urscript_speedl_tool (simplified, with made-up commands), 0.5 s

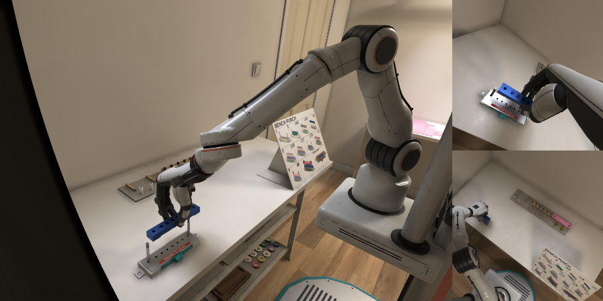R -111 486 609, 0 100 -1, -76 1 65, 22, tips 21 45 176, 34 88 178, 9 89 177, -15 61 79, -31 59 72. Base. Camera 1406, 3 41 91, 100 -7 0

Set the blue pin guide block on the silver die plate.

speedl(in_tool([0.025, -0.003, 0.005, -0.02, -0.01, 0.01]), a=5)
rq_move(242)
set_thumb([0.000, 0.000, 0.000])
set_index([0.000, 0.000, 0.000])
set_middle([0.000, 0.000, 0.000])
set_ring([0.000, 0.000, 0.000])
set_little([0.000, 0.000, 0.000])
set_base([0.000, 0.000, 0.000])
